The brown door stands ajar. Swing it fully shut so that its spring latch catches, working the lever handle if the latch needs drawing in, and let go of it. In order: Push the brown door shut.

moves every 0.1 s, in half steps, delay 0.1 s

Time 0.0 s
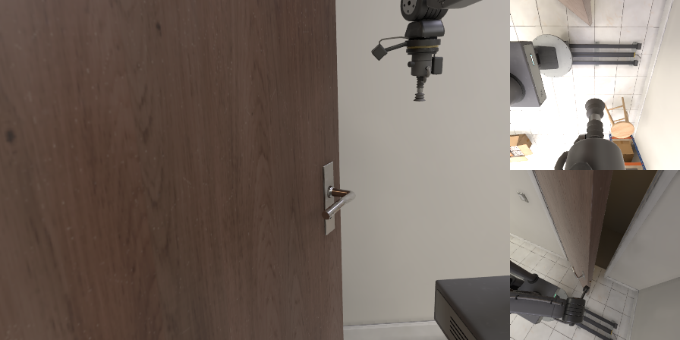C516 R586536487497600502476498597040e613481403

hold
R491502489505496504500
R474504472510488508500
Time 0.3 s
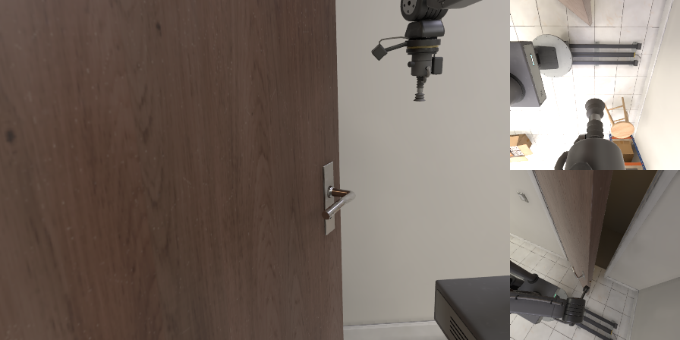C516 R586536487497600502475497597040e613481403

R458506453513480513500
R446508441515478517500
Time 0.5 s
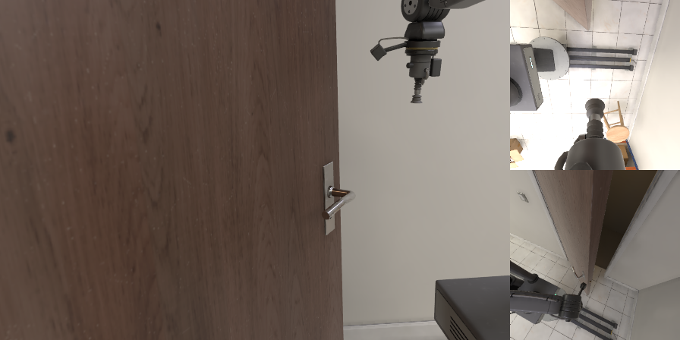C516 R582537482493600506470492595040e614480399

R439510434518476517500
R436510433518476517500
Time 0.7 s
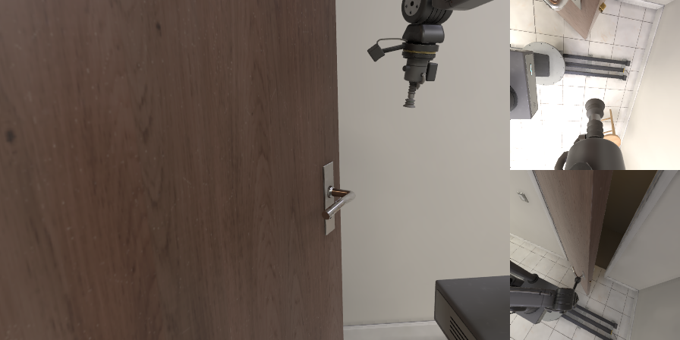C516 R576538476485598511462484591040e617480392

R436510433518478517500
R436510436518478517500
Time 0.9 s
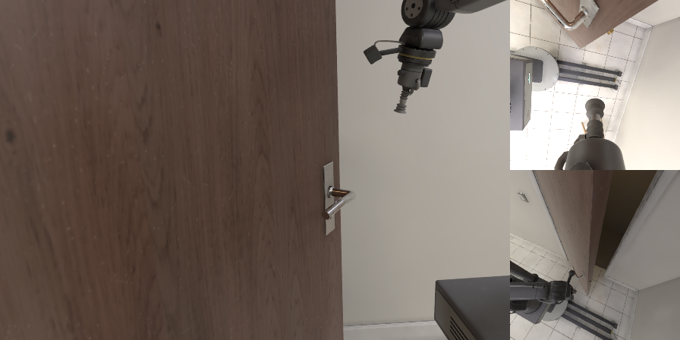C516 R569539468478596516456475586040e619480385

R436508436516476518500
R434510437516476518500
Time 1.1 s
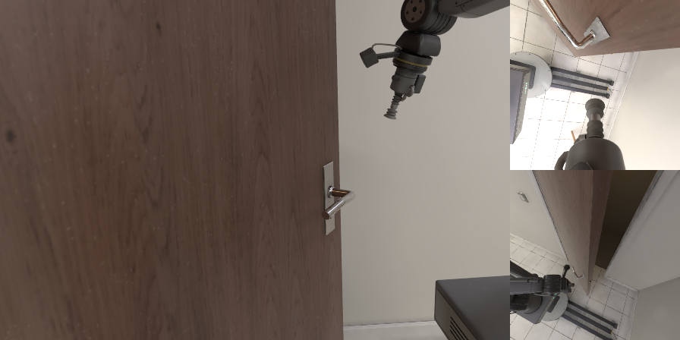C516 R561540461470593521450466580040e622481379

R432510438518476517500
R432510441518476517500
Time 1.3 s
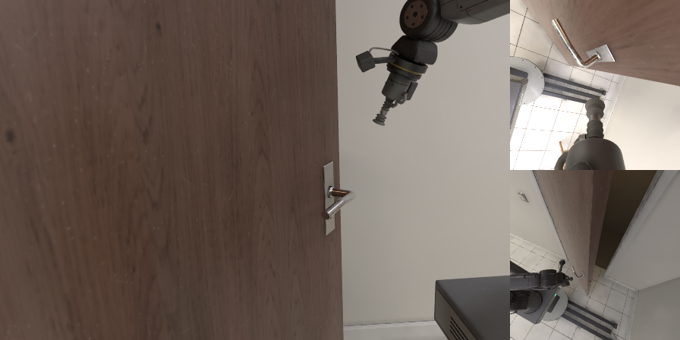C516 R554541454462589524446458573040e625482375

R431510444516476518500
R429510445516476518500
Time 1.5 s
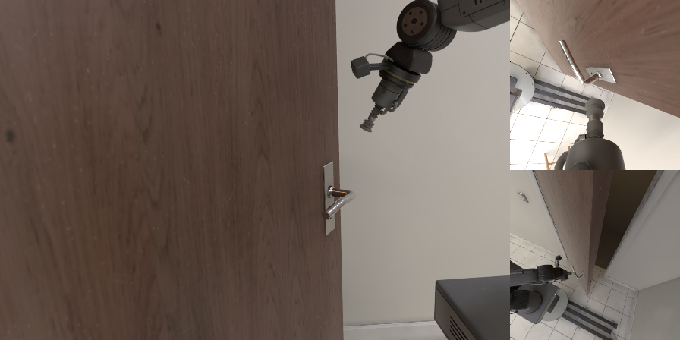C516 R546542447454585526442449564040e628483372

R426508447518478517500
R422508451518478517500
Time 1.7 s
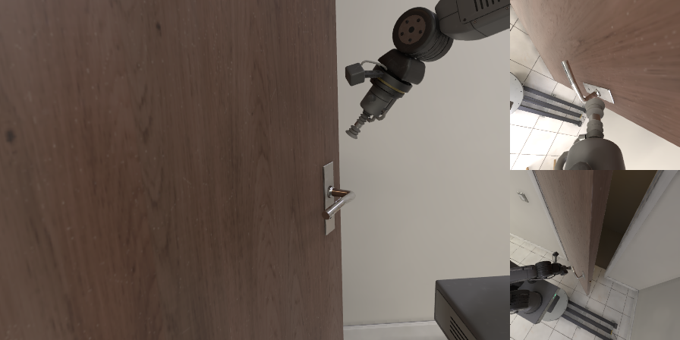C516 R538543441446580526441441555040e629483372

R420510460518476517500
R416510469518476517500
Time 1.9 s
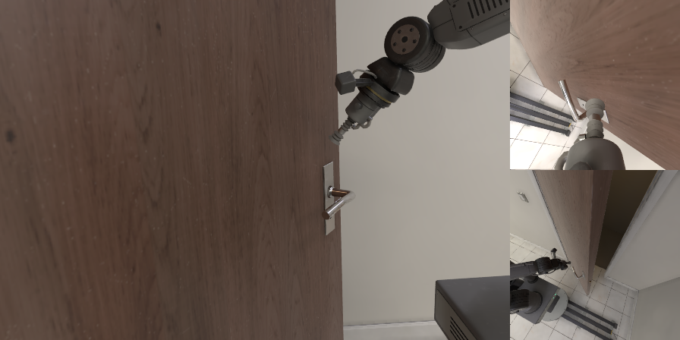C516 R529544436438574527440434546040e629483374

R424506478515478517500
R437504489514478515500
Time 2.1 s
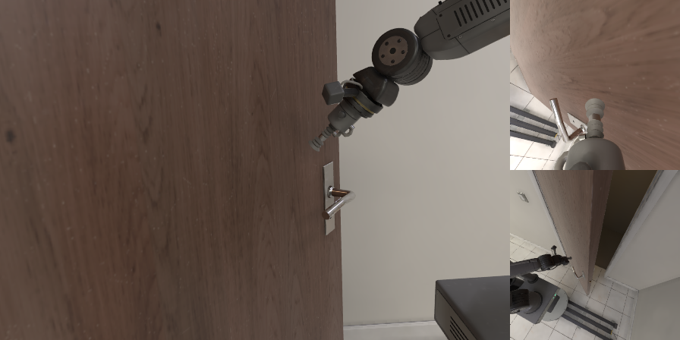C516 R520545432431568525441428536040e626482379

R461502498512486512500
hold
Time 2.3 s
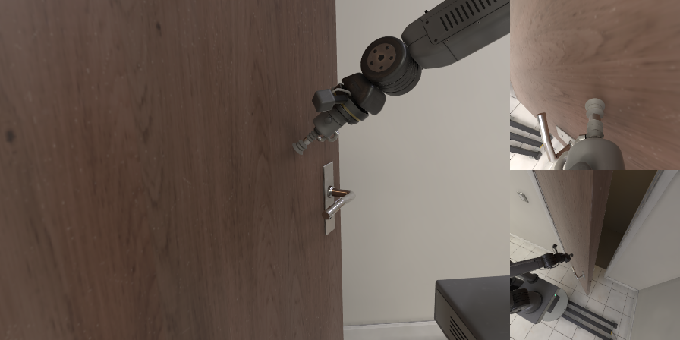C516 R514546432426563523443423528040e623481384

hold
hold
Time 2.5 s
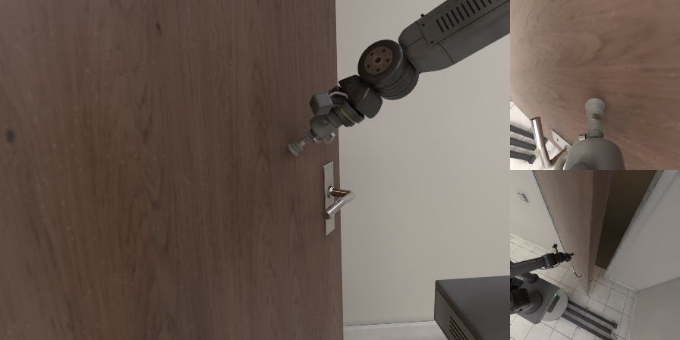C516 R513546432425562524443422526040e623481386

R498500501
R491500505
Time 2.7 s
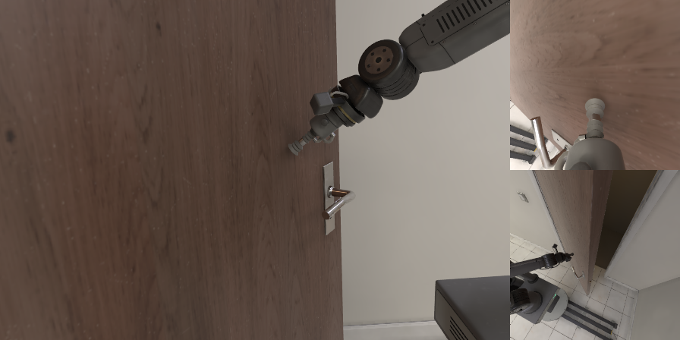C516 R513546432425562524444422526040e623481386

R482500513
R472500519
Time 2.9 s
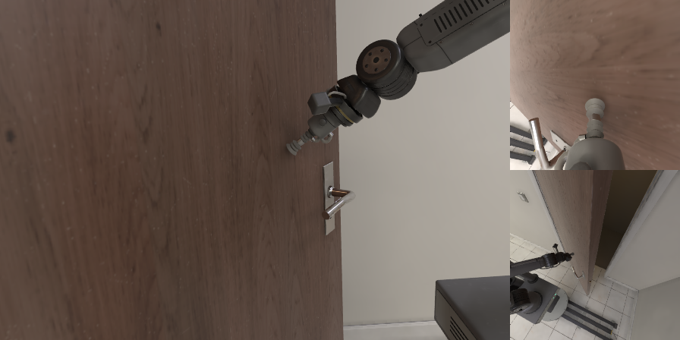C516 R512546432425562524444422526040e622480386

R462500525499500503500
R450500533
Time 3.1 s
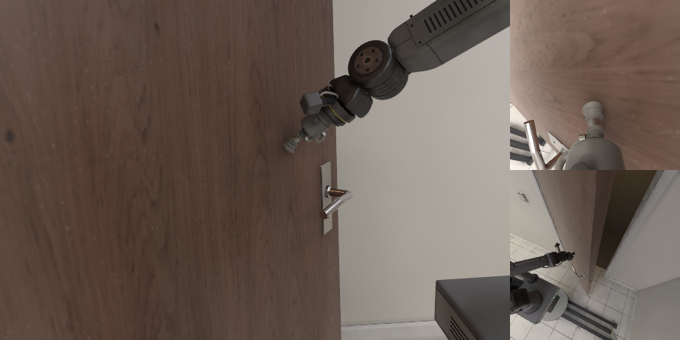C516 R510546434425562524444422526040e619480388

R438502537501502502500
R429502541502502503500
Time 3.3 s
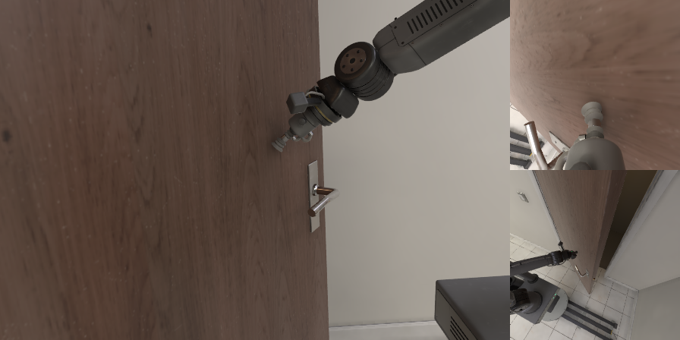C516 R503545438424561524445421527040e614480392

R424502541502500503500
R422500540500500504500
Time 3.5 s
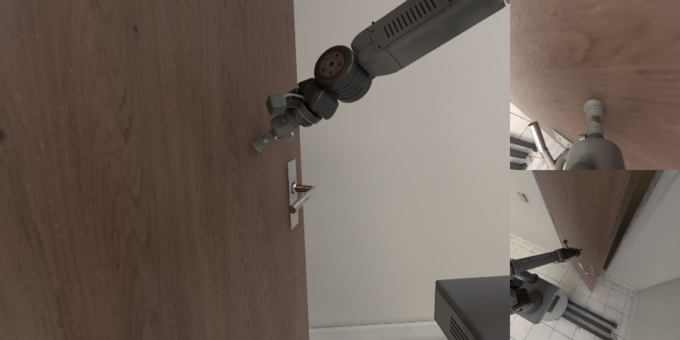C516 R495546443424560524446420526040e607481396

R421500536500500504500
R423500530502500503500
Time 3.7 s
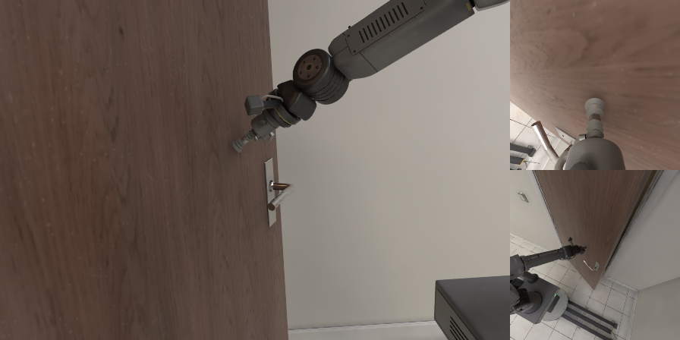C516 R486546447423559524447419526040e600482401

R425498527503500505500
R428498525501498506500e439526518
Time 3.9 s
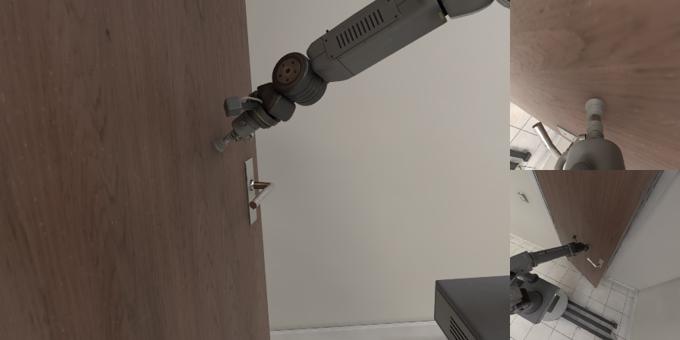C516 R477546451422558525448419526040e592485405

R429500522e441528515
R431500518502498503500e444530515
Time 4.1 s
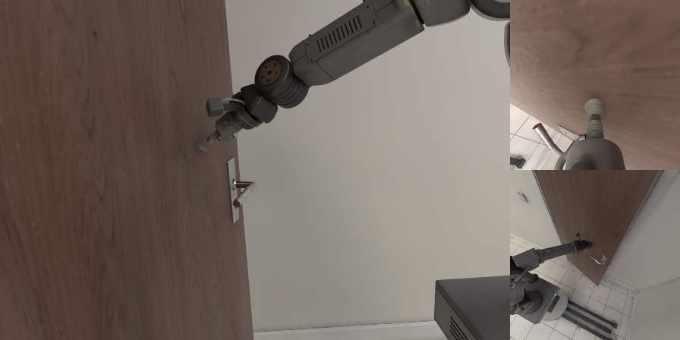C516 R469546453421556524449418525040e585488407

R436500518e447530513
R440500513500498504500e451532511
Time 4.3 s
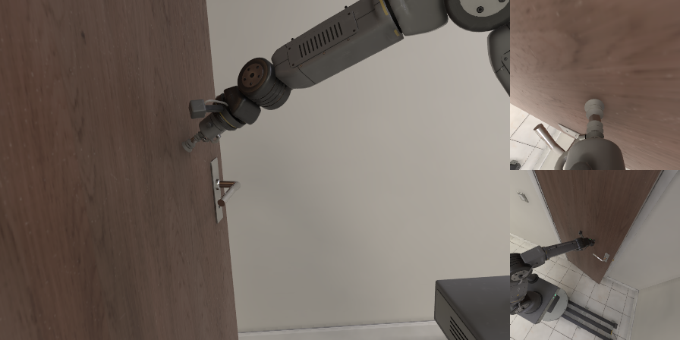C516 R462546455420555524450417524040e579491408

R443500511e455532511
R446500507502498503500
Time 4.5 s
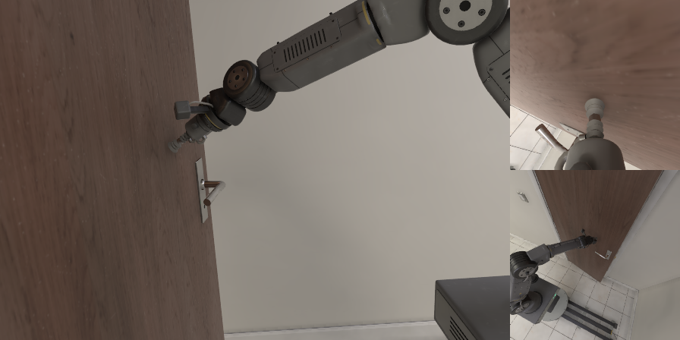C516 R455546457419554524451416524040e573495410

R449500508
R453500507
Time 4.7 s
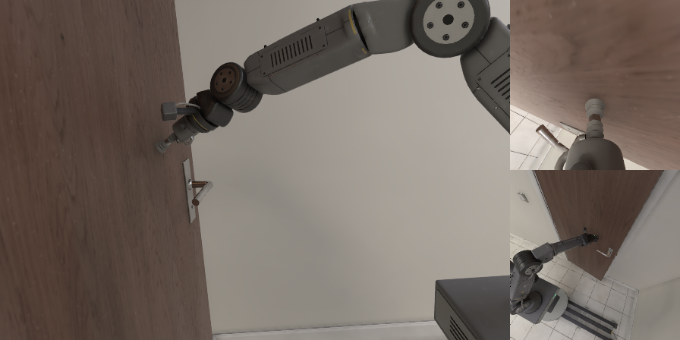C516 R449546458419553523451416523040e568498411

R455500504499498503500
R458500504500498504500
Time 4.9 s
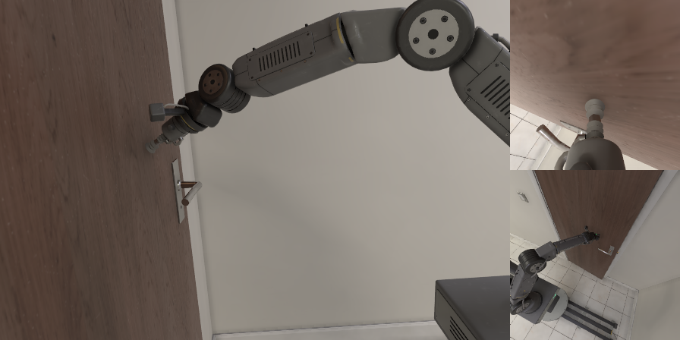C516 R444546458419553523451416523040e563502411

R463500504
R466498502
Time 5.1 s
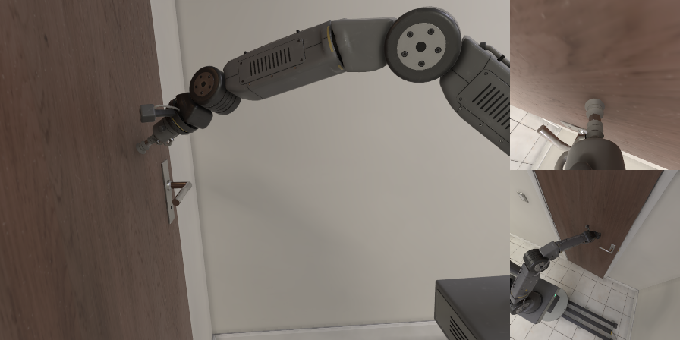C516 R440546459418552523452415523040e560506412

R471498501501498502500
R473500502
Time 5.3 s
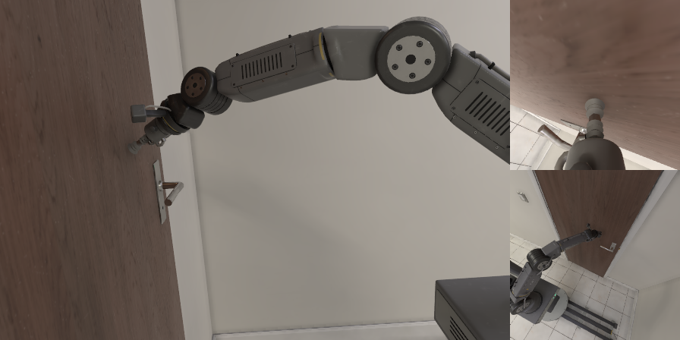C516 R436545459417552522453415522040e556509412

R478502502
R481500500
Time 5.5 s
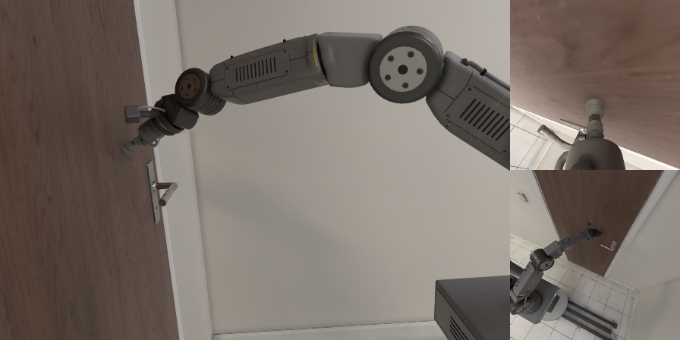C516 R433546459417552522453415522040e554513413

R483498499501500502500
R482500497
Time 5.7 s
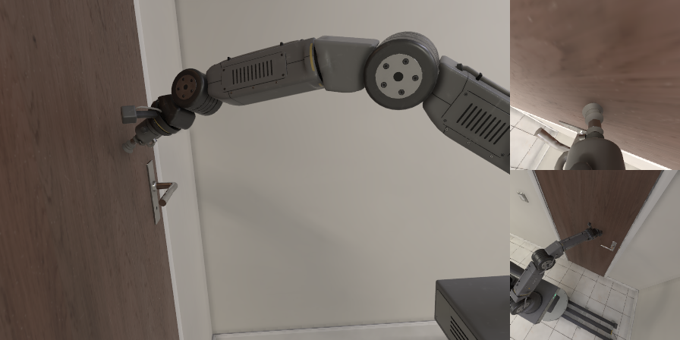C516 R432545459417551522453414521040e552515413

R479502496
R475502497
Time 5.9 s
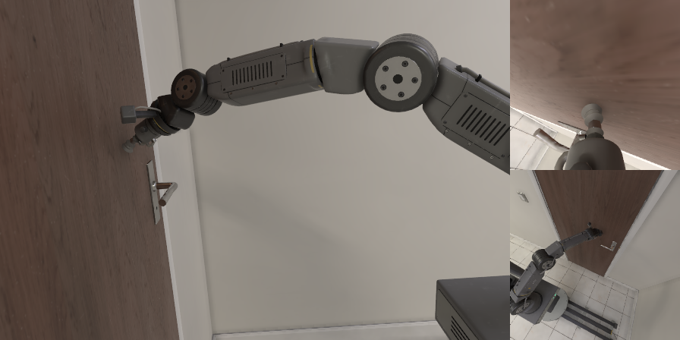C516 R432545459417551522453414521040e552515413

R471502499
R473502498
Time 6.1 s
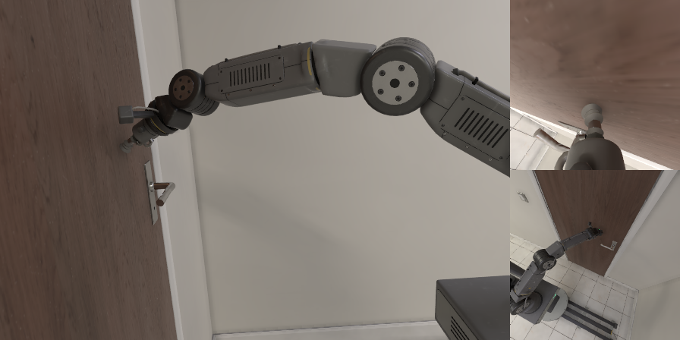C516 R430545459417551522453414521040e551517413

R475502497500500500500
hold
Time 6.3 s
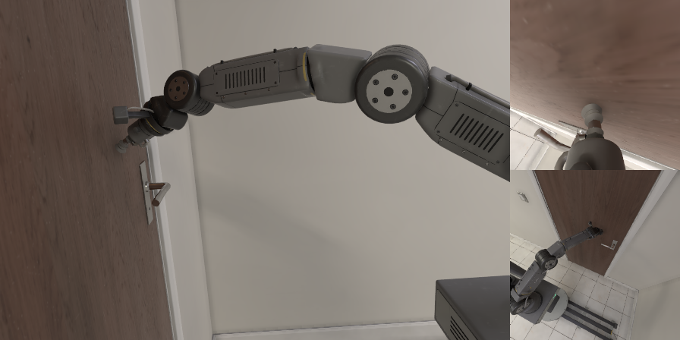C516 R428545459417551522454414521040e549519413

hold
R512498493
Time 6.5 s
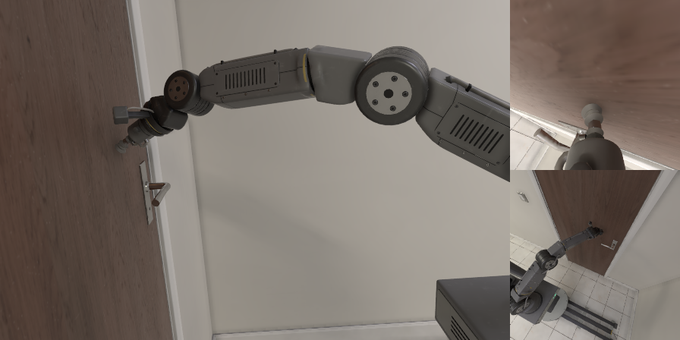C516 R428545460417550522454414521040e549520414

R544492488
R578490486
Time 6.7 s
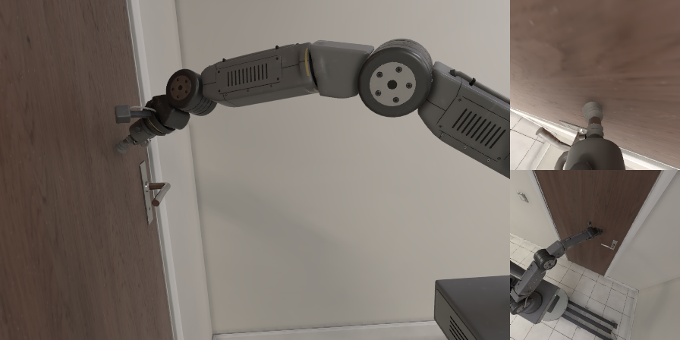C516 R430545458416550522454414521040e551517413

R597486486
R599486482
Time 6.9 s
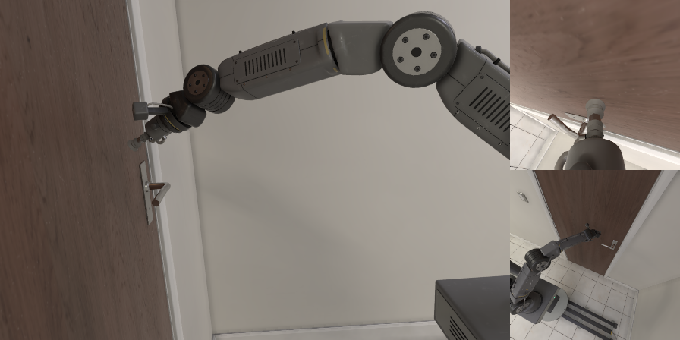C516 R440543457416550522454414521040e558508412

R596486482
R585488486
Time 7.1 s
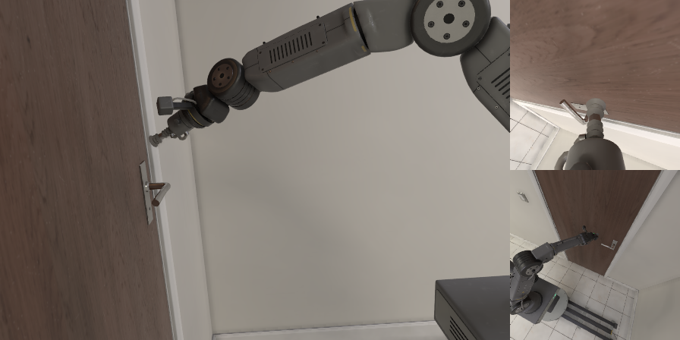C516 R448542455416550522454414521040e568498411

R568490489
R537494492
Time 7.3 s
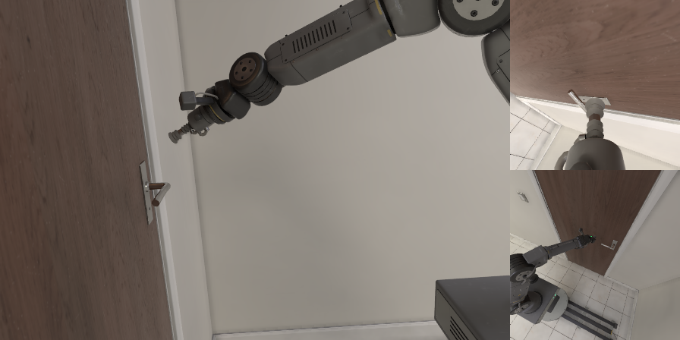C516 R460540454416550522454414521040e577493411

R512498497
hold
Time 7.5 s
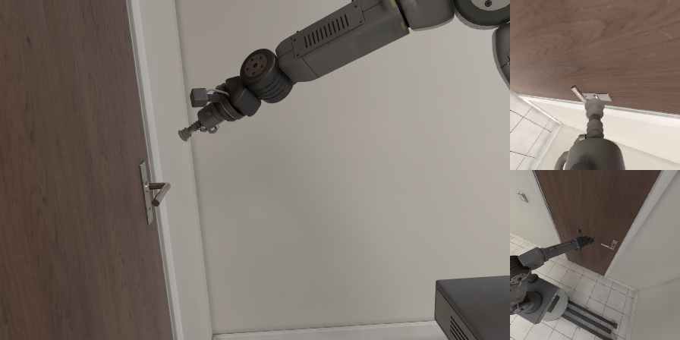C516 R463540453417550522454414521040e582490410

hold
hold
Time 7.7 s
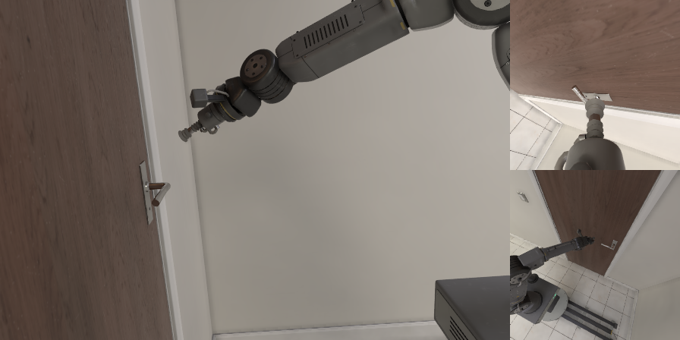C516 R463540453417551522454414521040e582490410

hold
hold
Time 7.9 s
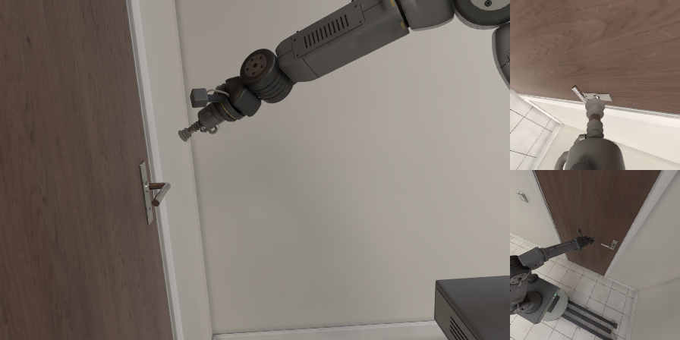C516 R463540453417551522453414521040e582490410

hold
hold
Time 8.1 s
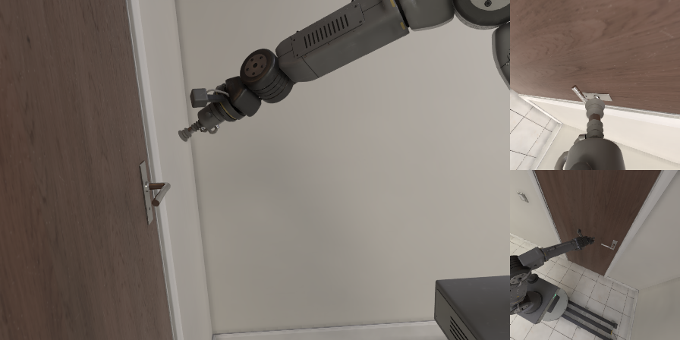C516 R463540453417551522453414521040e582490410

hold
hold
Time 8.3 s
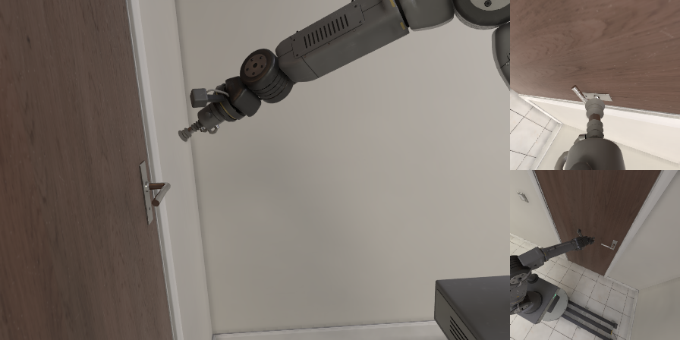C516 R463540453417551522453414521040e582490410

done
